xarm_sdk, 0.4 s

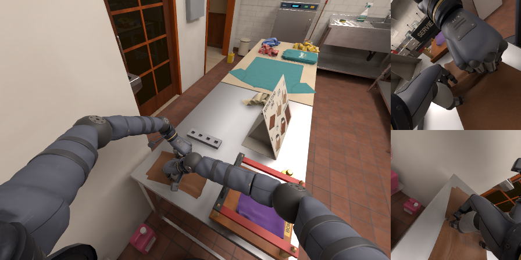R 450 208 17, 0 0 -100, 24 97 0, 0, tips 14 35 126, 17 49 125, 6 45 63, -10 43 56, -22 42 51. L 558 187 22, -1 -6 -100, 25 97 -6, 22, tips 15 -21 124, 15 -73 126, 7 -44 73, -10 -41 64, -22 -40 58. Base. Head 14 45. Camera 129 20 695, 69 17 -71, 24 -97 0
right.set_servo_cartesian([449.5, 208.2, 17.0, -180.0, 0.1, 165.8])
right.set_gripper_position(0)
right.move_thumb(14.4, 35.0, 125.6)
right.move_index(17.1, 49.0, 124.9)
right.move_middle(6.4, 45.2, 62.6)
right.move_ring(-10.1, 43.1, 56.0)
right.move_little(-21.9, 41.7, 50.8)
left.set_servo_cartesian([558.0, 186.7, 21.7, -176.3, 0.2, 165.3])
left.set_gripper_position(197)
left.move_thumb(14.8, -20.9, 124.4)
left.move_index(15.0, -72.8, 125.6)
left.move_middle(6.7, -43.5, 73.1)
left.move_ring(-10.3, -41.2, 64.3)
left.move_little(-21.5, -39.8, 58.2)
base.move(0.0, 0.0, 0.0)
head.move(14.0, 44.9)

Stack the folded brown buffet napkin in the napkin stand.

right.set_servo_cartesian([449.4, 207.7, 15.0, -179.8, 0.1, 165.8])
right.set_gripper_position(5)
right.move_thumb(17.6, 60.9, 115.8)
right.move_index(21.2, 26.9, 114.8)
right.move_middle(6.5, 45.2, 62.4)
right.move_ring(-10.3, 42.7, 55.4)
right.move_little(-21.6, 41.7, 50.9)
left.set_servo_cartesian([559.0, 189.7, 17.0, -176.1, -0.2, 165.4])
left.set_gripper_position(185)
left.move_thumb(14.9, -21.0, 124.4)
left.move_index(15.0, -72.5, 125.6)
left.move_middle(5.7, -43.3, 74.6)
left.move_ring(-10.3, -40.2, 65.6)
left.move_little(-21.6, -39.3, 59.3)
